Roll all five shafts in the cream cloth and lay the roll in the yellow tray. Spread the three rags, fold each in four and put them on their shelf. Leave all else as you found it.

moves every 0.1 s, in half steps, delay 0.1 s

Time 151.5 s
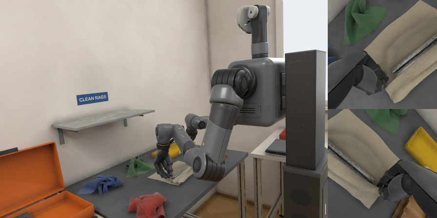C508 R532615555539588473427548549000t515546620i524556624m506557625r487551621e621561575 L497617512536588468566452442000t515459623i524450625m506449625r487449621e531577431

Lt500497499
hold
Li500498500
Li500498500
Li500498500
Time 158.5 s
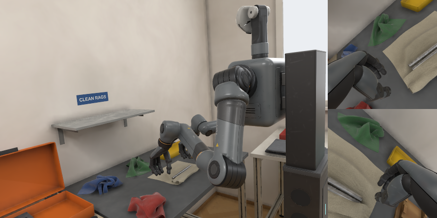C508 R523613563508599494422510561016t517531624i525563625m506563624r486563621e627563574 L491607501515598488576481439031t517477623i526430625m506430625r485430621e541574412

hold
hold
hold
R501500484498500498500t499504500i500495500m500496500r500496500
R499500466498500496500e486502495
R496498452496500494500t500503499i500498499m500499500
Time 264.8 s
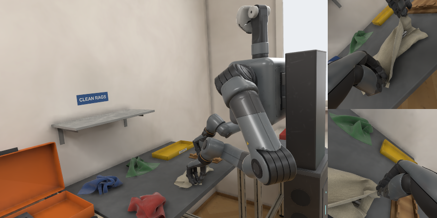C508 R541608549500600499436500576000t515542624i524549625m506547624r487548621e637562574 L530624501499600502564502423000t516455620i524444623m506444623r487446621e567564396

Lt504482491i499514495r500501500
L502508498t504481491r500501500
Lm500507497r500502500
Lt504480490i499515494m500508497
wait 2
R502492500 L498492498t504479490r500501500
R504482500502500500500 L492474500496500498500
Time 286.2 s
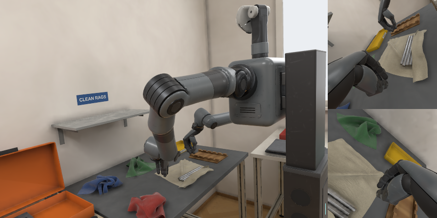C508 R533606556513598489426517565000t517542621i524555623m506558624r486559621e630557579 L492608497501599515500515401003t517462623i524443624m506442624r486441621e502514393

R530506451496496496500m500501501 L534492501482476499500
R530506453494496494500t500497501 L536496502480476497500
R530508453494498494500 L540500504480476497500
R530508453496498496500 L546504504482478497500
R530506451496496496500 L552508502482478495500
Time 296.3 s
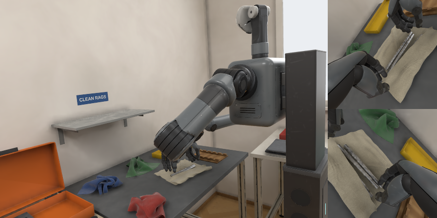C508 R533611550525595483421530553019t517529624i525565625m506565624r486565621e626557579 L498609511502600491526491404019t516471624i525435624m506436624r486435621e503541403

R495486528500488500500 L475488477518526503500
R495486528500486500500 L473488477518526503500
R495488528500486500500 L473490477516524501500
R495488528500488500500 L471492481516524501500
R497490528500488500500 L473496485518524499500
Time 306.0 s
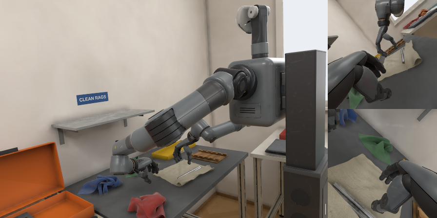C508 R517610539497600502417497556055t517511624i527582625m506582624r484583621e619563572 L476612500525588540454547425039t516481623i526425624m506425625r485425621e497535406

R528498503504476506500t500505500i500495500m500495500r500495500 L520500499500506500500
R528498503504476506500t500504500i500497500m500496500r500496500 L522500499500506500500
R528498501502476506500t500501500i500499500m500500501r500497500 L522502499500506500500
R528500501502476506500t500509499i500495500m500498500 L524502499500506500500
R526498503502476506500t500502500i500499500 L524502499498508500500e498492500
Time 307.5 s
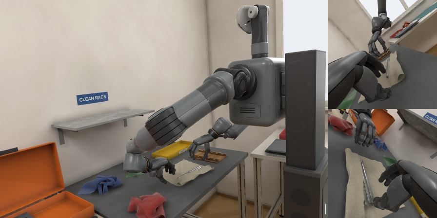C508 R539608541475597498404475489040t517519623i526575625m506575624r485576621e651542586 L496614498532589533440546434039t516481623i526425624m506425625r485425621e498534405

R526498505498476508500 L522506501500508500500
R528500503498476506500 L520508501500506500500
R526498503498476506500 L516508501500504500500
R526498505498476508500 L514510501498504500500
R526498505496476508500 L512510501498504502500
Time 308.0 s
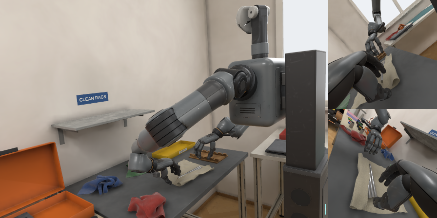C508 R546608542470595490411468468040t517519623i526575625m506575624r485576621e657535587 L501616499533589531436545438039t516481623i526425624m506425625r485425621e498536405

R526500503496476506500 L510508500500504502500
R526502503496476506500 L510508500
R522512501496476508500 L508508500500502500500
R518532497496476508500 L508508500
R514544491494480506500 L506506500500502500500
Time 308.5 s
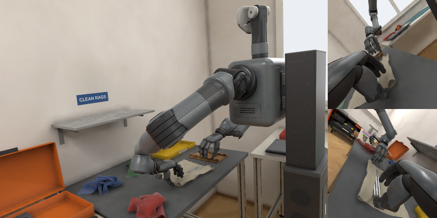C508 R552609542467592479423461450040t517519623i526575625m506575624r485576621e659533587 L503618499533590530434544440039t516481623i526425624m506425625r485425621e498537406

R508542490496484504500 L504504500
R504532492498490504500 L502502500498502500500
hold
hold
R500500500
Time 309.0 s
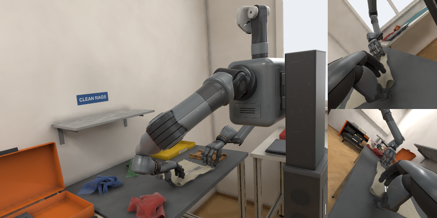C508 R554617540466590473430457444040t517519623i526575625m506575624r485576621e657538585 L504619499533590528433544440039t516481623i526425624m506425625r485425621e498537406

hold
R500502496 L502500502
R501502488 L506502502502500502500
R501504480 L510504502
R501504478 L510506500
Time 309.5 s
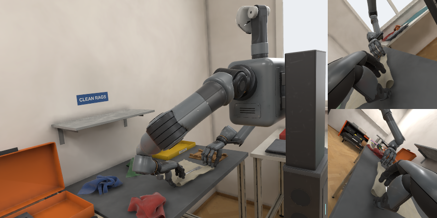C508 R554618537466590473429457444040t517519623i526575625m506575624r485576621e657539585 L506619499533590529433544440039t516481623i526425624m506425625r485425621e498538406

R501504480 L508504500
L504502500
Lt501501500
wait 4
R500502498
Lt501502500
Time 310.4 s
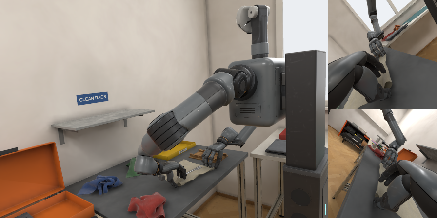C508 R554619535466590473429457444040t517519623i526575625m506575624r485576621e657541584 L506620499533590529432544440039t517481623i526425624m506425625r485425621e498538406

R500502500 Lt501502501
hold
R498502500
Rt499499500 Lt501503500
hold
R500502500t499498501
Lt500503500
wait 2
R496498498t499497500 L502498502
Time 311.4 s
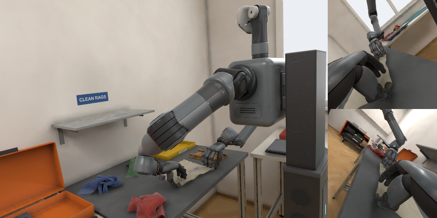C508 R554619535466590473429457444039t517520624i526575625m506575624r485576621e657541584 L506620499532590529432544440040t517481623i526425624m506425625r485425621e498538406

R492496496498500502500 L506494504
R490496492 L508494506
R490498492t501500500 L510496508t500499500
R488498491t501501500 L510498508t500498500
R488498491 L510498508
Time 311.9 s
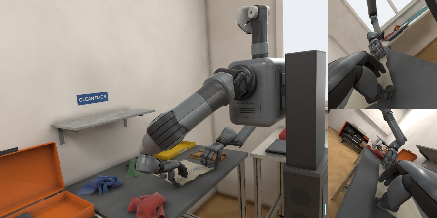C508 R552618533466590472430456444041t517517624i526575625m506575624r485576621e655542584 L509619501533590529432544440041t517483624i526425624m506425625r485425621e498538406

R488500491 L510498508
R488500491 L510500508
hold
hold
hold
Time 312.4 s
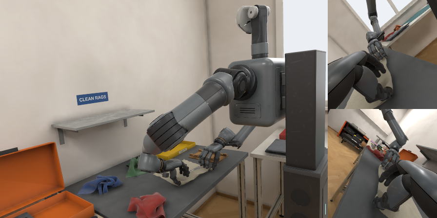C508 R549618531466590472430456444041t517518624i526575625m506575624r485576621e654543584 L510619503533590529433544440040t517482624i526425624m506425625r485425621e498538407

R500500498506500498500
R498502498510502496500 L502500502
R498502496512504497500
R498502496514504497500
R498502496514504497500 L502500500
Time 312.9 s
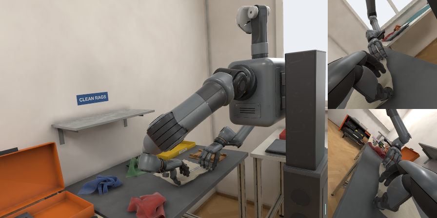C508 R549619531467593481427463442041t517518624i526575625m506575624r485576621e652542586 L510619503533590529433544440040t517482624i526425624m506425625r485425621e498539407

R498502498514504497500
R500502496516504495500 L502500502
R498502496516504495500
R498502498514504497500
R498502496514504497500 L502500500
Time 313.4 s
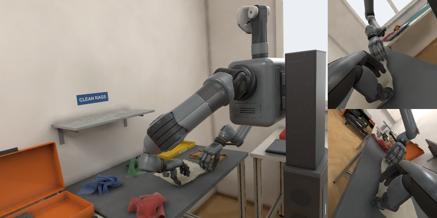C508 R549619530471596496424474441041t517518624i526575625m506575624r485576621e647539589 L511619503533590529433544440040t517482624i526425624m506425625r485425621e498539407

R498502496512502497500
R500502496510502498500t500503500i500498500m500498500r500497500 Lt500497500i500502500m500503500r500504500
R502502500t500506500i500495500m500495500r500495500 L498500500t500495500i500504500m500505500r501506500
R504500502502500498500r500495500 L496502498t500495500i500504500m500505500r501506500
R504500504t500505500i500495500m500495500r500495500 L496502496t500496500i500504500m500505500r501506500
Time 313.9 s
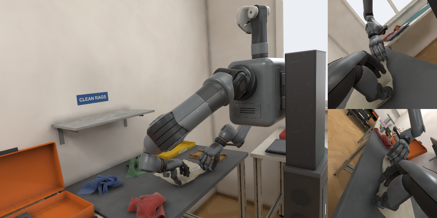C508 R549620530473596504422480440032t517522624i526571625m506571624r485571621e644538590 L511619503533590529433544440032t517478624i526428624m506430625r485430621e498539407

R504502504t500505500i500495500m500495500r500495500 L496502496t500496500i500504500m500505500r501506499
Rt500505500i500496500m500495500r500494500 L496504496t500496500i500504500m500505500r501506499
R504500502t500505500i500495500m500495500r500494500 L496504496t500496500i500504500m500505500r501506500
R504500502t500505500i500495500m500495500r501494500 L496502496t500496500i500504500m500505500
R504502502t500505500i500495500m500495500r501494500 L496502496t500496500i500504500m500505500r500505500
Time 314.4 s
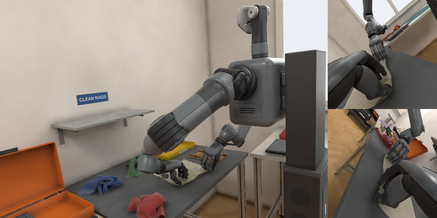C508 R550620531473596504422480440018t517529624i525563625m506564625r486562621e645538590 L510620502533590529433544440020t517472624i525435624m506437625r486439621e499539407

R504502504t500505500i500495500m500495500r501494500 L496504496t500495500i500504500m500505500r500506500
R504502504t500506500i500495500m500495500r501494500 L496504498t500495500i500504500m500505500r500505500
R504502502t500506500i500495500m500495500r501494500 L496502498t500495500i500504500m500505500r500505500
R504502504t500506500i500495500m500495500r501494500 L496502496t500495500i500505500m500505500r501506500
R504502504t500506500i499495500m500495500r501494499 L496502496t500495500i500505500m500505500r500506500
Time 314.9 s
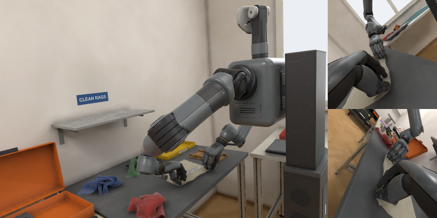C508 R551621532473596504422480440003t517537624i524556625m506557625r487553622e647537590 L508621501533590529433544440005t517465624i525441625m506445625r487447621e499539407

R504502502t500507500i499494500m500494500r500495499 L496502496t500495500i500505500m500506500r500505500
Rt500508499i499493499m500494499 Lt500495500i500505500m500506500
R500500502i499493498m500493499 Lt500494500i499506500
R500500502t501511497i499494498m500496498 Lt500492499i499507499
Rt502523492i499489496m500493496 Lt500494498
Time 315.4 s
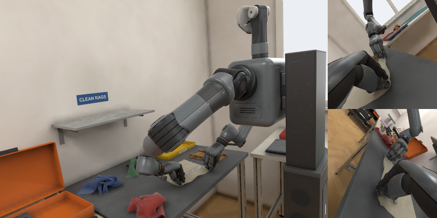C508 R551621532473596504422480440000t517540625i524550625m506553626r487548621e647537590 L508621500533590529433544440000t517462625i524446626m506449626r487452621e499539406

Rt504534485i499484493m500489494 Lt502482494i499510496m500507496
Rt505535482i498481491m500488493 Lt503471488i499516493m500510494
Rt506535483 Lt505463483i498521491m500512493
hold
Lt505465483
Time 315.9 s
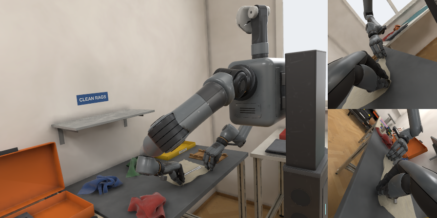C508 R552621532473596504422480440000t515543624i524549625m506555626r487548621e647537590 L508621500533590529433544440000t517460625i524446626m506450626r487452621e499539406

Rm500486494 Li498522490
L498502498498498500500
hold
L500500500
hold
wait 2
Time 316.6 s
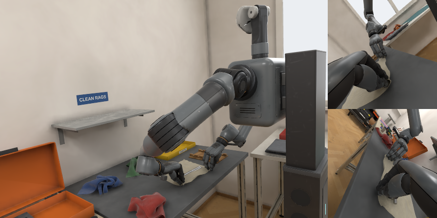C508 R551621532473596504422480440000t515543624i524549625m506555626r487548621e647537590 L508621500532590529433543440000t516459624i524446626m506449626r487452621e499539406

hold
hold
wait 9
R498490502498500500500 L498498500
R496480506496500498500 L498494502
R494478508494498496500 L498492502
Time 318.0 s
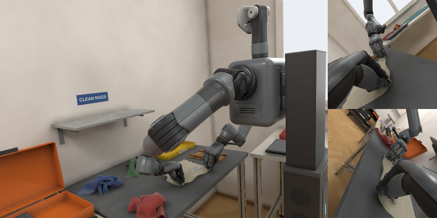C508 R551619533473596502422480440000t515543624i524549624m506554626r487548621e647535591 L508620501532590529433543440000t516459624i524446626m506449627r487452621e499539406

R492480508494498496500 L498492502
R490482510492498496500 L500494504
R490486510492498496500 L500494504
R490490512492496498500 L498494504
R491494512492496498500 L496494504m500513493
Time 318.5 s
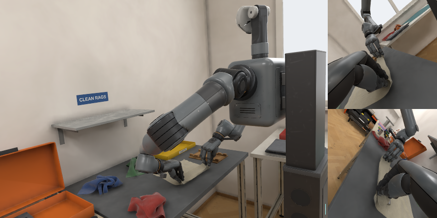C508 R549615535477597495423479440000t515543624i524549624m506554626r487548621e642529594 L507619501532590529433543440000t516459624i524445626m506449626r487452621e498538406

R489494514492498498500 L496496504
R489494514492498498500 L496496504
R490496512492496498500 L496496506
R489496514492496498500 L496498506
R489496514492498498500 L496498506
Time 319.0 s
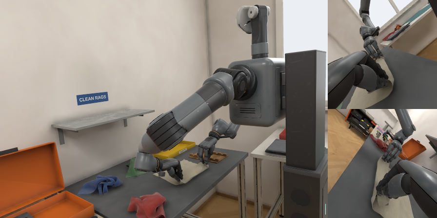C508 R546613539480597486425476439000t515543624i524549624m506554626r487548621e638525596 L506618503532590529433543440000t516459624i524445626m506449626r487452621e498538407

R489498516492498498500 L496498506
R489498514492496498500 L496498506
R487498515492496498500 L496498506
R487498515492496498500 L494500506
R487500515492496498500 L494500506e494496508
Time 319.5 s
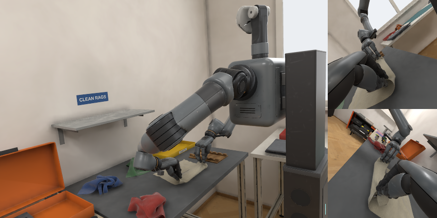C508 R543613542483596479426473438000t515543624i524549624m506555626r487548621e633522597 L505617504532590529433543440000t516459624i524445626m506449626r487452621e498539409

R487500515492496500500 L496498504
R489500514492496500500 L496498504
R494500510
hold
hold
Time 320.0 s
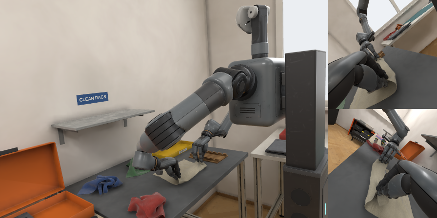C508 R541613545484595473427470438000t515543624i524549624m506555626r487548621e630522597 L504617505532590529433543440000t516459624i524445626m506449626r487452621e497538410

hold
hold
hold
Le508510496
Le520526491
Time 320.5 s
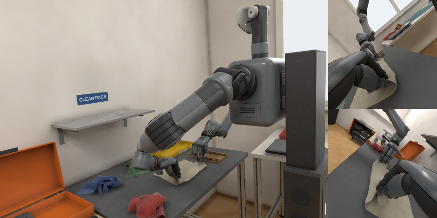C508 R541613545484595474427471438000t515543624i524549624m506555626r487548621e630522597 L504617505532590529433543440000t516459624i524445626m506449626r487452621e497539409

Le530538489
Le536544490
L500498502e538546494
R500500500498500498500 Le534542497
R496500504496500496500 L496500504496500498500
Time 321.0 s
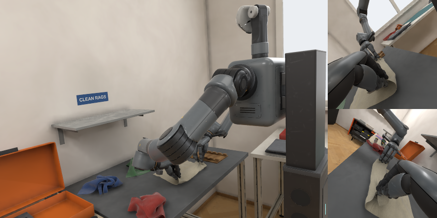C508 R541613544485595473427471438000t515543624i524549624m506555626r487548621e630522597 L504617505533590528433543439000t516459624i524445626m506449626r487452621e507551407

R494500506494500494500 L492500508492500494500
R492500508490500492500 L490496510490500492500
R492502510488500490500 L492498510490500490500
R492502510491500488500 L491498512488500490500
R492504508491500488500 L490498512488500490500
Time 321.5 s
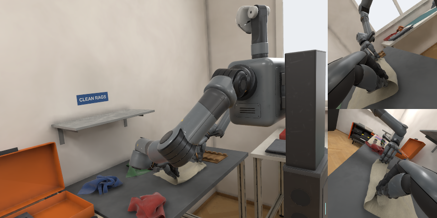C508 R539614546493594465425472440000t515543624i524549624m506555626r487548621e623520597 L502616507540589521437543436000t516459624i524445626m506449626r487452621e504552413

R492502508488500490500 L490498510490500490500
R492502510488500490500 L492498510490500490500
R492500510490500490500 L492496510490500490500
R494500508490500490500 L492498508490500490500
R492500508490500490500 L492498508488500490500
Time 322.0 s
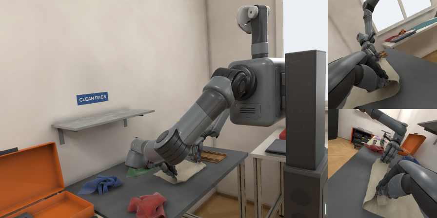C508 R537614548503590456422474443000t515543624i524549624m506555626r487548621e616519597 L500616510549586512441543432000t516459624i524445626m506449626r487452621e501553419

R492500508488500490500 L492498510488500490500
R492498508488500490500 L494500508488502490500
R494498508491500488500 L494498508488500490500
R494498508491500488500 L494498508490500490500
R494498508488500490500 L494498506490500490500
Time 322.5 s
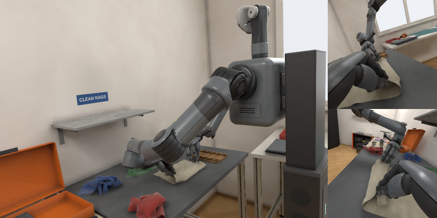C508 R536614550512584447419478445000t515543624i524549624m506555626r487548621e610519595 L498615511558582503445542427000t516459624i524445626m506449626r487452621e499554427

R494498508488500490500 L494498508488500490500
R494500508490500490500 L494500508488500490500
R492500508490500490500 L492500508490500490500
R494498508488502490500 L494500506491500488500
R494498506489500488500 L494498506489500488500
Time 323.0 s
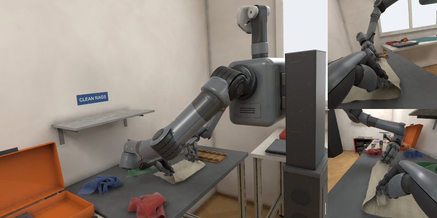C508 R534614551520576439417480448000t515543624i524549624m506555626r487548621e604522593 L497615513566575496450540423000t516459624i524445626m506449626r487452621e498555434

R494502506489500488500 L494500508488500490500
R494502506488500490500 L494502508488500490500
R496502506490500490500 L494502506488500490500
R494500508490500490500 L494502506488500490500
R494500506489500488500 L496500506488502490500
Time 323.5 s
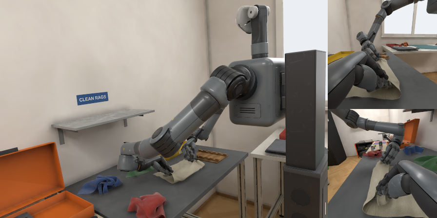C508 R533614553529567431415484449000t515543624i524549624m506555626r487548621e599526590 L495615515574566488454537419000t516458624i524445626m506449626r487452621e497555442

R496502506489500488500 L496502506488502490500
R496502506488500490500 L494502506488500490500
R496502506488500490500 L494502506488500490500
R494502506489500488500 L494502506489500488500
R496502506491500488500e491534480 L494502506489500488500
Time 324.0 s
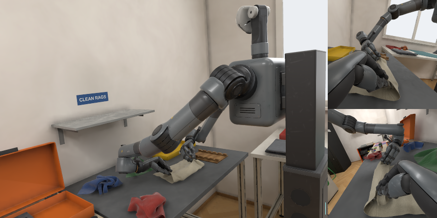C508 R531614554536555424414489451000t515543624i524549625m506555627r487548621e594532585 L494615516581556481458532415000t516458624i524445626m506449626r487452621e497554453

R496502504490500490500 L494502506488500490500
R496504506488500490500 L494502506488500490500
R496502504488500490500 L492500508490500492500e509486566
R496502504492500492500e495532478 L488494509e514494555
R498500504494500494500 L494496504496498496500e520504541
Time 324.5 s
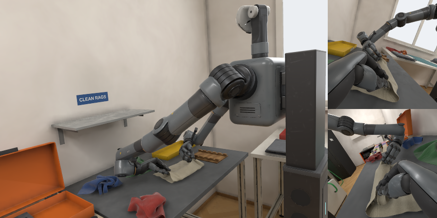C508 R530614555540544420413492452000t515543624i524549625m506555627r487548621e592542579 L492614518585547477461529413000t516458624i524445626m506449626r487452621e499551469

R500500502496500496500 L506504494492498494500e519506529
R500500500498500498500 L510506492
R500500500 L502502496498500498500
L498500498
hold
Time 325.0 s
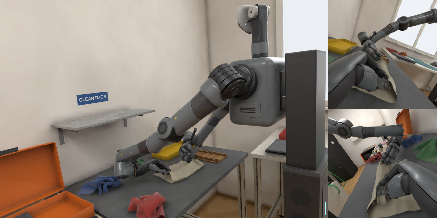C508 R530614556541541419413493452000t515543624i524549625m506555627r487548621e591544576 L493615517587543477463527411000t516458624i524445626m506449627r487452621e502552473

hold
hold
R502500498498502500500 L502500498500502500500
R504500494498502498500 L504502494e502508496
R506502494498500498500 L504504494e502510494
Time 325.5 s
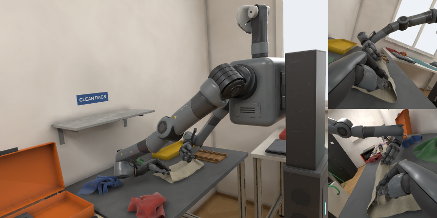C508 R531614555541540418412494453000t515543624i524549625m506555627r487548621e592544577 L493615516587543476462527412000t516458624i524445626m506449627r487452621e502552472

R506502496498500498500 L504504496e502510494
R506502494498500498500 L504504496500500498500e502510492
R506502494498500498500 L504504494e503512486
R504502496 L502504496502500500500
R502504498498500498500 L502506496
